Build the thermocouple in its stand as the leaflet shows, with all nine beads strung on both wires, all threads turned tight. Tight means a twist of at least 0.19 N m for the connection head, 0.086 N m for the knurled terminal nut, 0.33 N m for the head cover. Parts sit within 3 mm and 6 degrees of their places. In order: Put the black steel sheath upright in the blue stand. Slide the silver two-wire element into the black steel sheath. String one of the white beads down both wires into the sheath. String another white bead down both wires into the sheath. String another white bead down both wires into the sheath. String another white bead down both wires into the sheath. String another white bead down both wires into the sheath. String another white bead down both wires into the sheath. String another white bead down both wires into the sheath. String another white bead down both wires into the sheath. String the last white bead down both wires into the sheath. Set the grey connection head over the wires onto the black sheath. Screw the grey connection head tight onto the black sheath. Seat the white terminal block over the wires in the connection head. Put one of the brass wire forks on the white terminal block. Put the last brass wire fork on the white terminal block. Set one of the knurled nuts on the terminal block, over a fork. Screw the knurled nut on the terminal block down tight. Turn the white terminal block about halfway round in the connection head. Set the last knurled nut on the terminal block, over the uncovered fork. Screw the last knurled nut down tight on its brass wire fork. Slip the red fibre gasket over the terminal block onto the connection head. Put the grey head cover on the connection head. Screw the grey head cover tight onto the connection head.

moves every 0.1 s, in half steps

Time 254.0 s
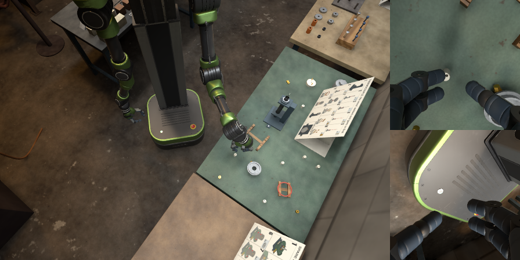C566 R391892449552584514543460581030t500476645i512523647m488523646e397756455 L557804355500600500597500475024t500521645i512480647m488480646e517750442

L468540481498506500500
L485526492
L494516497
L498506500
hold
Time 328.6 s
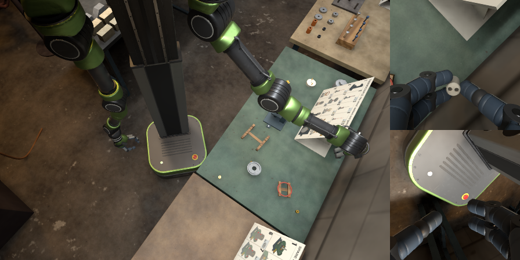C566 R396859382552584514543460581030t500476645i512523647m488523646e406724389 L669762336507599510599492507007t500513645i512489646m488490646e574690372

R498446502e498446500 L498444502e502444498
R500452500e488446501 L498448502e502442498
R500460500e466446501 L498456502e504440496
R500470500e470458501 L498466502e504452496
R498482502e482474500 L498478502e502470498
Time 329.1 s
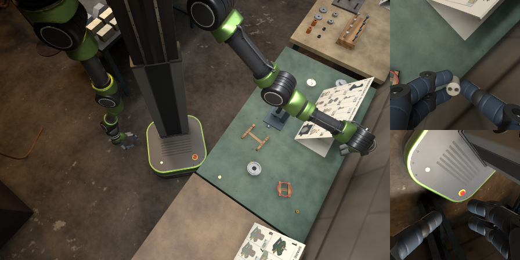C566 R396849382552584514543460581030t500476645i512523647m488523646e402713389 L669752336507599510599492507007t500513645i512489646m488490646e575678372

hold
hold
hold
hold
Lt500498500i500503499
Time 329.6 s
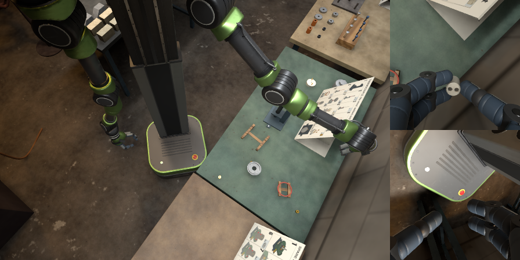C566 R396847382552584514543460581030t500476645i512523647m488523646e402711389 L669751336507599510599492507007t500513645i512489646m488490646e575677372

hold
L493496505
L486494517500496500500
L476494536500492500500
L460490560500486500500
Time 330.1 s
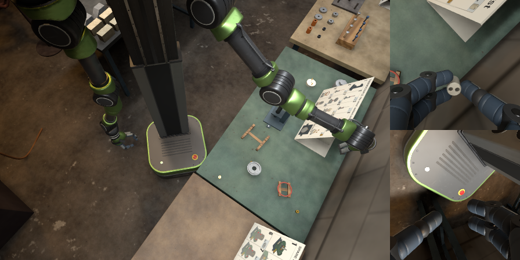C566 R396847382552584514543460581030t500476645i512523647m488523646e402711389 L668750338507599510599492509007t500514645i512489646m488490646e572680373

L445490585500480500500
L429486608500470500500t500496499
L420486625500462500500
L413484634500454500500t500495498i500504498m500504499
L410484638500450500500
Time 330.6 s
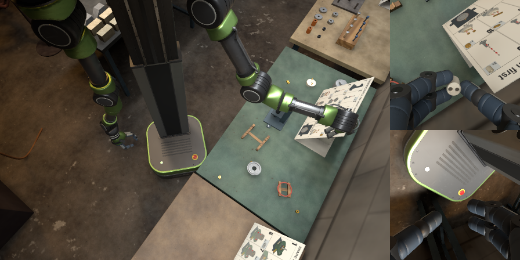C566 R396847382552584514543460581030t500476645i512523647m488523646e402711389 L654748360505599511595492530007t500513645i512489646m488490647e557697386

L410484640502446502500
L410486640502444502500
L410486640502442502500
L410486640502442502500
L412486636502444502500
